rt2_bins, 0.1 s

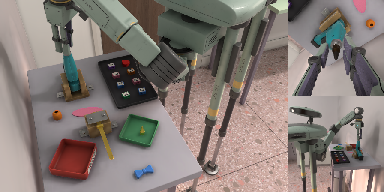R 561 -189 1214, 3 -11 -99, 92 39 -2, 27. Base. Camera 955 467 1696, -55 -47 -69, -66 75 1

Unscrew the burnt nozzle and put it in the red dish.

0 128 128 128 128 128 128 254 128 128 128
